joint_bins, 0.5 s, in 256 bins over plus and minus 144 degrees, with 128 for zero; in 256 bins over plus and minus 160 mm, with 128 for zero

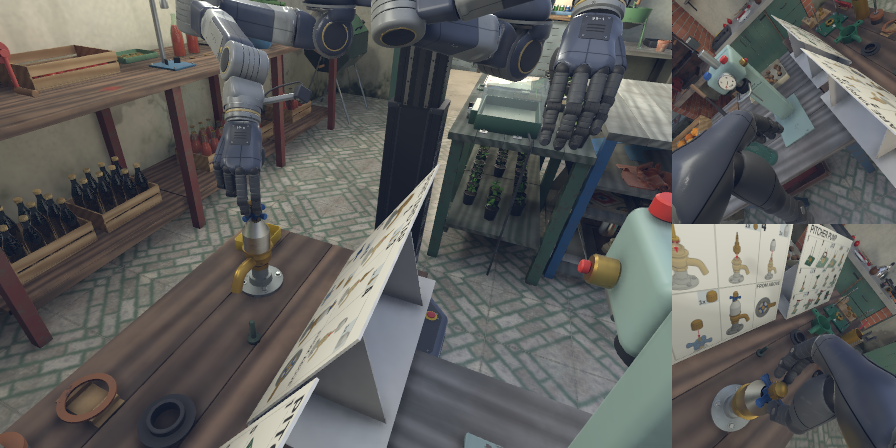R joints 46 98 -100 98 77 -47 33, 542 -138 192, 0 0 -100, 90 44 0, 27, tips 15 25 124, 24 67 125, 6 68 125, -10 40 66, -21 40 59. L joints -37 107 59 113 -81 -104 -74, 422 293 375, 0 0 -100, -100 0 0, 96, tips 15 12 123, 21 -106 124, 4 -106 125, -13 -107 122, -28 -104 102. Torso joints 602. Base. Camera 1022 224 546, -76 -32 -56, -41 91 4

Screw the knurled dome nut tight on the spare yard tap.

126 118 138 113 154 114 67 74 128 128 128 128 128 128 128 128 128 128 128 128 128 128 128 128 128 128 128 128 128 128 255 128 128 128 128 128 128 128 128 128 128 128 128 128 128 128 128 128 128 128
